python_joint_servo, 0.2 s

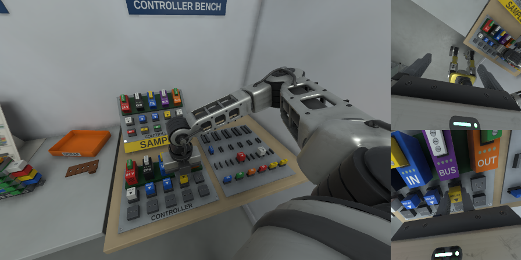R joints 90 49 -110 120 -100 73 90, 361 -179 44, 0 0 -100, -31 -95 0, 25. L joints 158 30 -124 84 -36 105 -136, 364 174 472, 0 0 -100, 0 -100 0, 110. Torso joints 397. Base. Head -36 38. Camera 110 -50 478, 64 -46 -62, -58 -81 0
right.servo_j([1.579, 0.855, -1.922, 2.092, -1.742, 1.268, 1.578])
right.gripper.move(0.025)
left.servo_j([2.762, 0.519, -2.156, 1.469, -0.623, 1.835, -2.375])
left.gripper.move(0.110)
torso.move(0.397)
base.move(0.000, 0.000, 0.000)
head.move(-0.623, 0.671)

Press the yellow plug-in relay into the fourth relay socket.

right.servo_j([1.547, 0.845, -1.935, 2.070, -1.774, 1.244, 1.577])
right.gripper.move(0.000)
left.servo_j([2.757, 0.515, -2.156, 1.462, -0.624, 1.835, -2.378])
